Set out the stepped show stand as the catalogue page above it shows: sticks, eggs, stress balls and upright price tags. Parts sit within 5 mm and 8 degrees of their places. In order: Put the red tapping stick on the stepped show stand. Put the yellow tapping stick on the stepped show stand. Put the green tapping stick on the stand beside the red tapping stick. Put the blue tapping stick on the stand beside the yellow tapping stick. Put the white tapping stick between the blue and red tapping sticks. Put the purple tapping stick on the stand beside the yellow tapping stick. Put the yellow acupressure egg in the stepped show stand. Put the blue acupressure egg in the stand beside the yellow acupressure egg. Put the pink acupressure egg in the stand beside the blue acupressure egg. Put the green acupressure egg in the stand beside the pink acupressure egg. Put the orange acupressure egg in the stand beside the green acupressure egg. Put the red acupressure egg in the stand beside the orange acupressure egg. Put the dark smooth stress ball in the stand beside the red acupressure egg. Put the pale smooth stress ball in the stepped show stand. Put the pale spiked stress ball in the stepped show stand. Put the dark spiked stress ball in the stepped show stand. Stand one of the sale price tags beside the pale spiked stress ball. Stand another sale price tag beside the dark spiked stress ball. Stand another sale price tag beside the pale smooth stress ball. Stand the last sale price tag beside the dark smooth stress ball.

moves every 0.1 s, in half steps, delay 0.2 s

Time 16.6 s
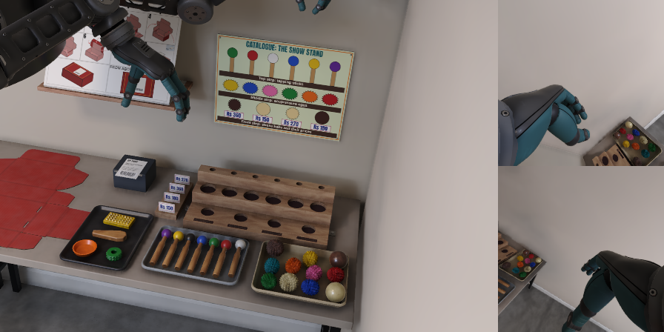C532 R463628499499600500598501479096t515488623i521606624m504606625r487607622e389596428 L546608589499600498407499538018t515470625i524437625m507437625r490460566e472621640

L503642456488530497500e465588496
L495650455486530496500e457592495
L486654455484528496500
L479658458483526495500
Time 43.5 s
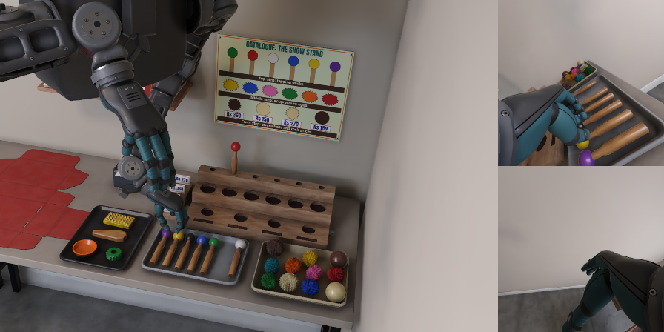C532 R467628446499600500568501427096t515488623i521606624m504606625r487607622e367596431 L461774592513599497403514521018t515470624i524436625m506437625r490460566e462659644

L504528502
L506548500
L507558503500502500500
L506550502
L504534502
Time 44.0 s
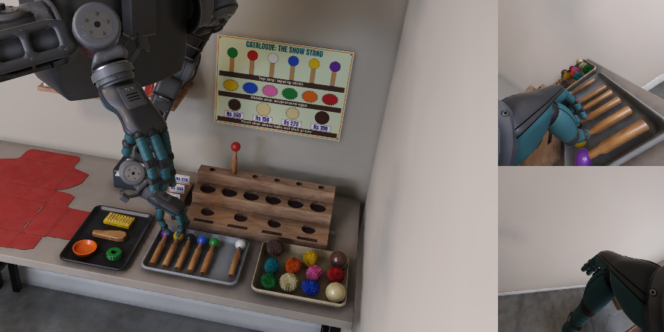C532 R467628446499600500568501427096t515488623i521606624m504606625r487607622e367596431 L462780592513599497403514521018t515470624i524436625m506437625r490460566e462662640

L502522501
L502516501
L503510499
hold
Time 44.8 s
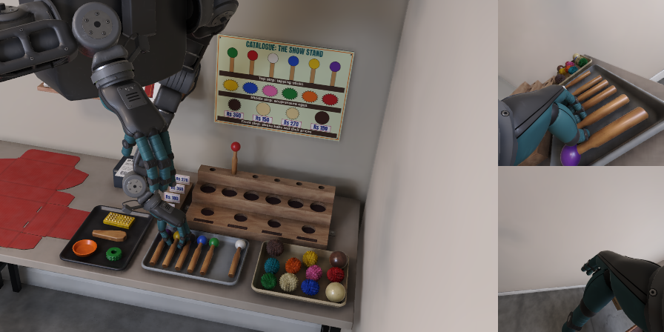C532 R467628446499600500568501427096t515488623i521606624m504606625r487607622e367596431 L463789593513599497403514522018t515470624i524436625m506437625r490460566e462667633

Li498503500m499503500
Lt499499501i499503500m499504500
Li500503500
Li500503500
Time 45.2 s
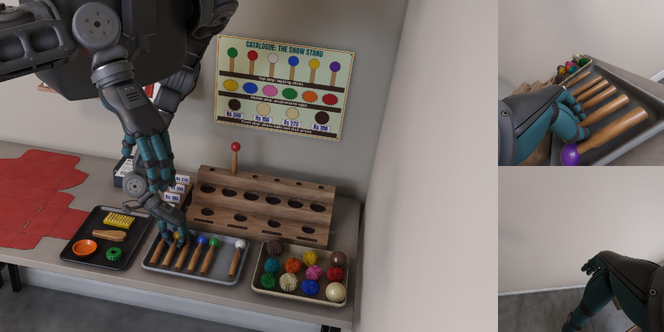C532 R467628446499600501568501427096t515488623i521606624m504606625r487607622e367596431 L463789593513599497403514522012t515466625i522439625m505440625r490460566e462667633

Li500503500
Li500503500
Li500503500
Li500503500
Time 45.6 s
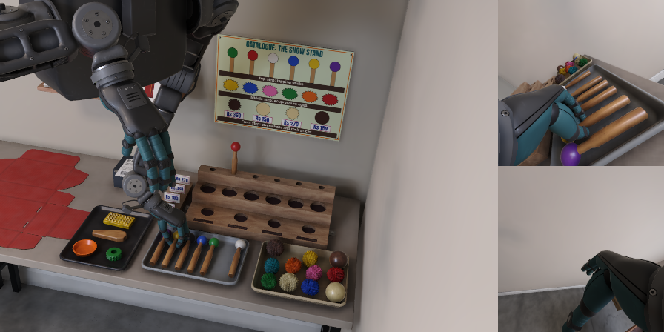C532 R467628446499600500568501427096t515488623i521606624m504606625r487607622e367596431 L463789593513599497403514522009t515466626i521442626m504442626r490460566e462667633

Li499504499m499502499
Li499506498
Li499505498m499503499
Lm500503499
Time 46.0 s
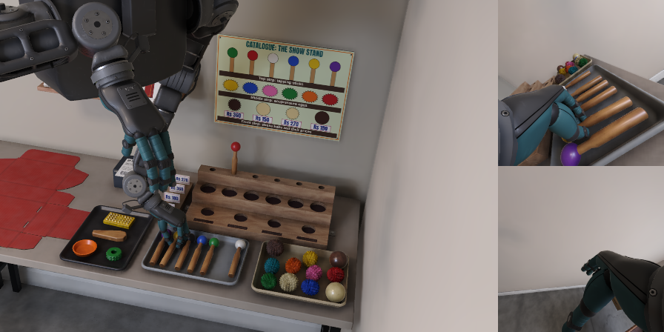C532 R467628446499600500568501427096t515488623i521606624m504606625r487607622e367596431 L463789593513599497403514522009t515466626i521443626m504442626r490460566e462667633

Li500503499m501502500
L499502502i500502499m501501500
Li501501499m501499500
Lm501498500
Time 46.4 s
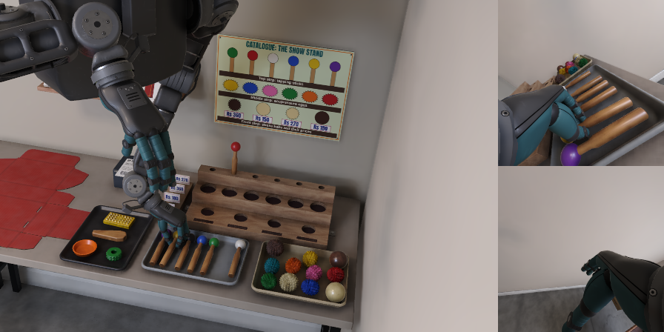C532 R467628446499600500568501427096t515488623i521606624m504606625r487607622e367596431 L463789593513599497403514522007t515467626i521445625m503444625r490460566e462667633

L499498502i501501500m501498500
L499488502
L499472502i499502500m499500500
L505446504503498499500m499501500
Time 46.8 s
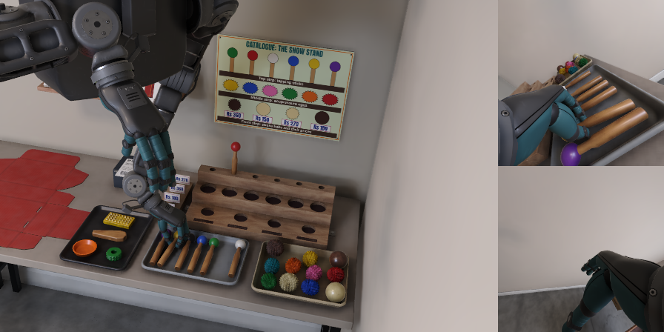C532 R467628446499600500568501427096t515488623i521606624m504606625r487607622e367596431 L463789593513599497403514522008t515467626i522444625m505442625r490460566e462667633

L518426510509498499500e509454560
L544428523522494500500e515452561
L572442535530492500500
L586456538536490502500
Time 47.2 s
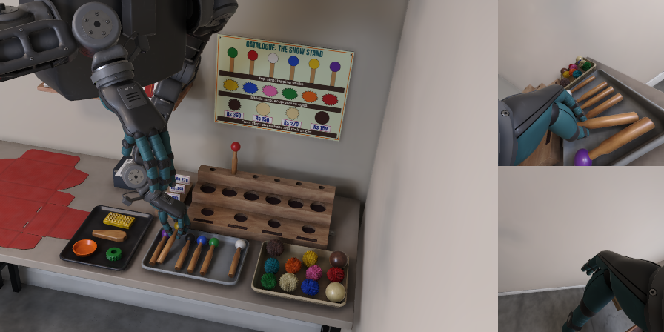C532 R467628446499600501568501427096t515488623i521606624m504606625r487607622e366596431 L465777594513599501403513522008t514467626i521445626m504443625r490460566e464658645

L587460541539490501500i499499500
L589462542539490501500
L588462544537492500500
L590464545539492501500i501501500
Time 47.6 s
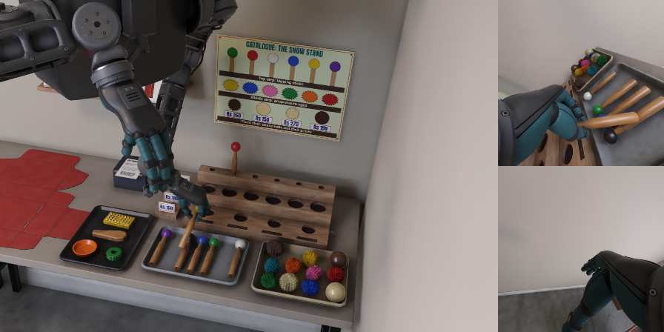C532 R467628446499600501568501427096t515488623i521606624m504606625r487607622e366596431 L480769602511596524402507518008t514467626i521445626m504443625r490460566e465653650

L589464542539490501500i501502499e526502506
L589464542539490501500i501502499
L590464545539490501500i501502499
L588466544539490501500
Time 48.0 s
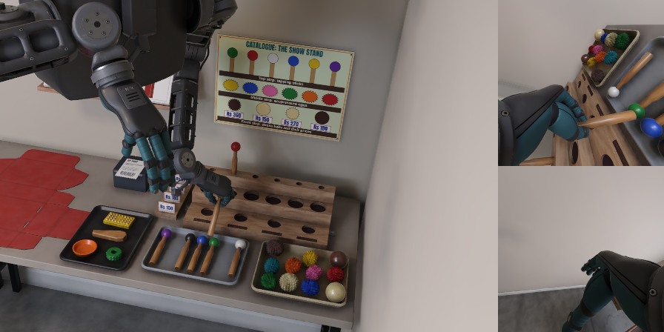C532 R467628446499600500568501427096t515488623i521606624m504606625r487607622e366596431 L500760613507585552401502511008t514467626i521444625m504443625r490460566e471652653

L589466542539490501500
L590464545539490499500i499500500
L590464545539490499500i499501500
L590466545539490501500i499502500
